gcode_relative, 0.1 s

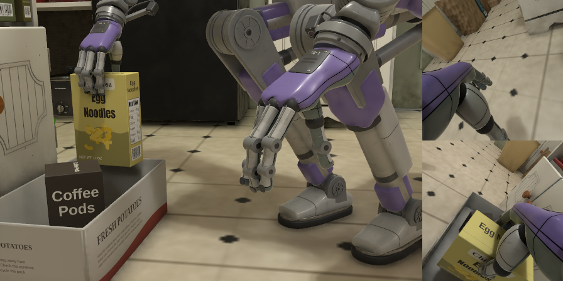R 362 -349 295, 0 0 -100, 79 61 0, 53, tips 15 11 125, 21 79 125, 4 79 125, -13 79 122. L 381 220 254, 0 0 -100, -100 0 0, 96, tips 15 12 123, 21 -106 124, 4 -106 125, -13 -107 122. Camera 764 622 413, -55 -81 -22, -82 57 -2

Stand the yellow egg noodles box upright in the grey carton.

T1 G91 G1 X2.0 Y0.4 Z-13.3 A-0.1 B-0.1 C-2.6 S38.8
